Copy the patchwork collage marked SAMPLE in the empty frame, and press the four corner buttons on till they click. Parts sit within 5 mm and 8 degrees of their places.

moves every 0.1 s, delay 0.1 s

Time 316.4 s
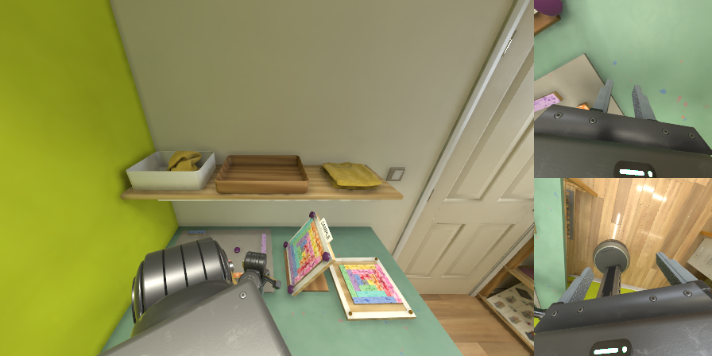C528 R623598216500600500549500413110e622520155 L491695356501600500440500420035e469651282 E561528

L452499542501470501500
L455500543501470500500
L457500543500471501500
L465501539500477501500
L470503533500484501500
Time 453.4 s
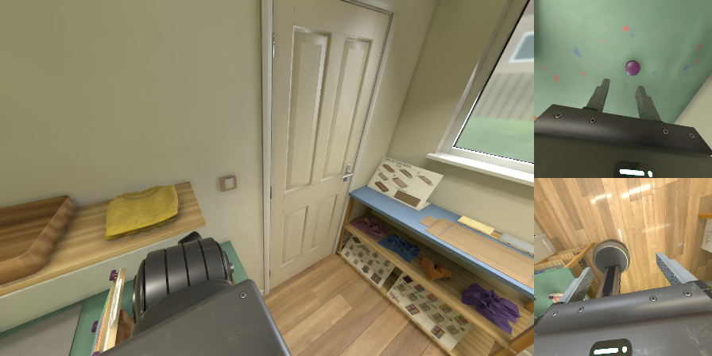C528 R623598216500600500549500413110e622521156 L428690373499600500452499588046e449647304 E561528

L552499480e505504474
L552500480e504503477
L552500480500501500500e502502480
L553501480500502499500
L553500480
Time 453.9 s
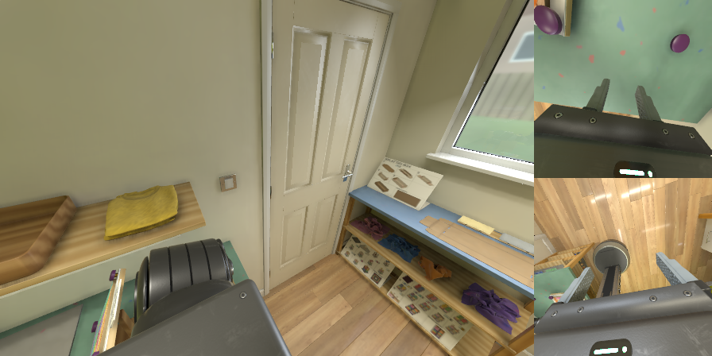C528 R623598216500600500549500413110e622521156 L453689363499600500454499589046e450648291 E561528

L553500481500501499500
L553500481500501500500
L551500481499502500500
L548500482
L543500484500501499500
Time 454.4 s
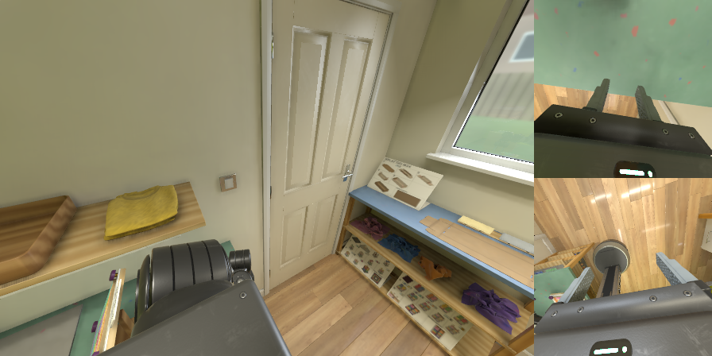C528 R623598216500600500549500413110e622521156 L479689353499600500456499590046e448648287 E561528

L536500487
L526499491
L516499494
L508500497
hold
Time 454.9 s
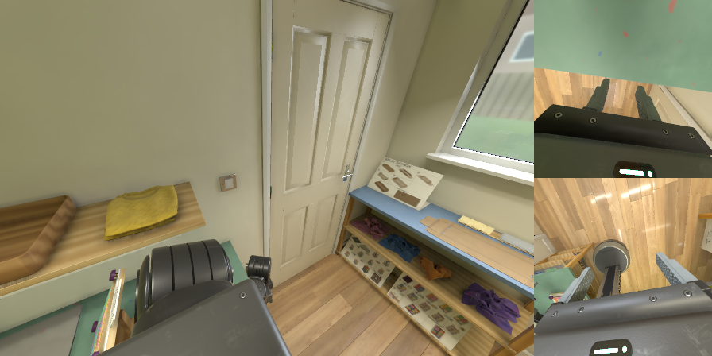C528 R623598216500600500549500413110e622521156 L494689347499600500457499590046e449648290 E561528

L501500500
hold
hold
B496500501
B485500506
B469500513
